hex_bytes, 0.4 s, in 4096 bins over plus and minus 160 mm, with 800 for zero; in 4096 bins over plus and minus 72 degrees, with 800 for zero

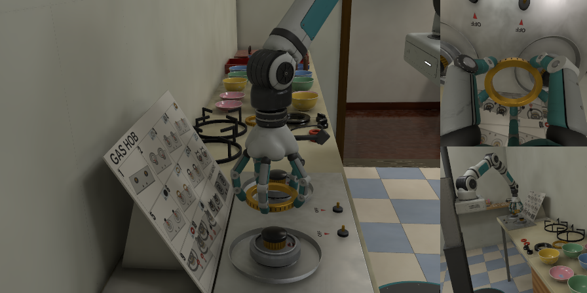R 85 423 837, 0 100 1, -82 0 -57, 99, tips 0 -58 146, 55 -18 146, 34 46 146, -33 46 146, -55 -18 146. Base. Camera 521, -2 35 94, 100 4 0

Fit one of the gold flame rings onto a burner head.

B13A688D980080080077B800800800800800800800800800800800800800800800800800800
